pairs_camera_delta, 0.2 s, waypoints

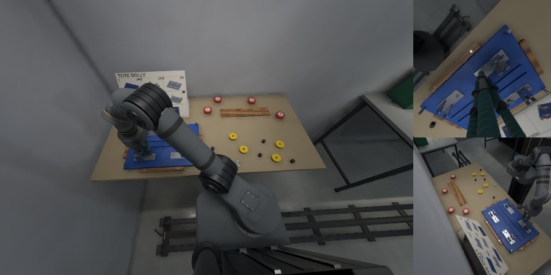R -319 84 735, 0 56 83, -100 5 -3, 17. Base. Camera 733, 0 -56 -83

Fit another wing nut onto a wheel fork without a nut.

position x=+4 y=+0 z=+9 rotation rx=+0.5 ry=+0.4 rz=-0.3 grip=-16
